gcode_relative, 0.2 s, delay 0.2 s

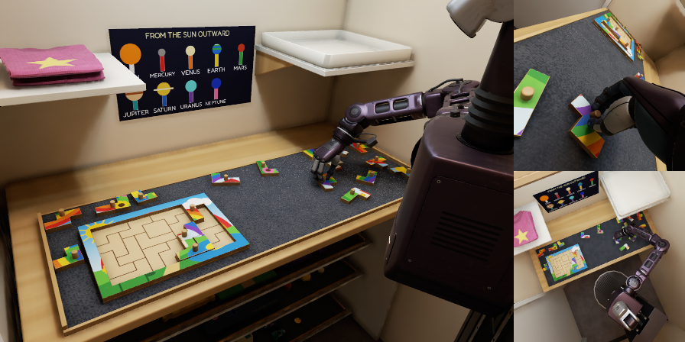R 340 -420 32, 1 0 -100, 57 82 0, 13, tips 13 27 104, 20 52 105, 6 53 105, -9 34 55, -18 33 49. Base. Camera 132 523 572, 36 -79 -49, -89 -45 7

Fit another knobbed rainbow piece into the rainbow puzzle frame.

G91 G1 X0.0 Y0.0 Z0.0 A0.0 B0.0 C0.0 S0.0
M100 (index) 0.4 1.7 -0.6
M100 (middle) 0.0 -4.2 0.1
